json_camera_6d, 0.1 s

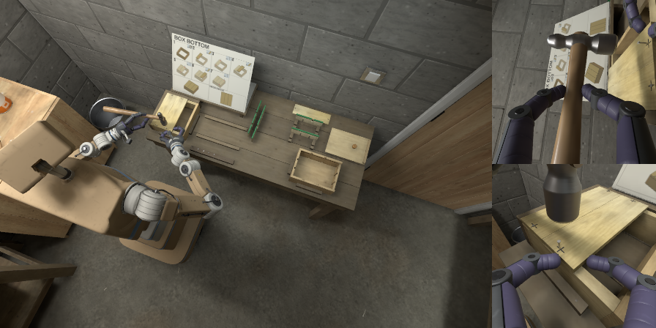R -393 -181 1453, -38 -65 66, 91 -40 12, 28, tips 0 -23 130, 0 22 131. L -494 -232 1365, 84 -53 8, 13 36 93, 15, tips 0 16 145, 0 -16 146. Base. Camera 1385, -1 -31 -95
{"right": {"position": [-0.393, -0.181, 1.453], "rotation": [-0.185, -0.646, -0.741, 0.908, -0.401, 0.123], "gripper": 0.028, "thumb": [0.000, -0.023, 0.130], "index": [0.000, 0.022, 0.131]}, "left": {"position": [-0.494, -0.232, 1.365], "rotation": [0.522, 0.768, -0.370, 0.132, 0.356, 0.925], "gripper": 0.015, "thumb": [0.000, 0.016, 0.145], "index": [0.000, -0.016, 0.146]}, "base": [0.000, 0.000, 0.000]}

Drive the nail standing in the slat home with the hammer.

{"right": {"position": [-0.394, -0.181, 1.453], "rotation": [-0.185, -0.646, -0.740, 0.908, -0.401, 0.124], "gripper": 0.027, "thumb": [0.000, -0.023, 0.130], "index": [0.000, 0.021, 0.131]}, "left": {"position": [-0.496, -0.249, 1.336], "rotation": [0.514, 0.753, -0.412, 0.203, 0.360, 0.911], "gripper": 0.001, "thumb": [0.000, -0.011, 0.131], "index": [0.000, 0.021, 0.124]}, "base": [0.000, 0.000, 0.000]}
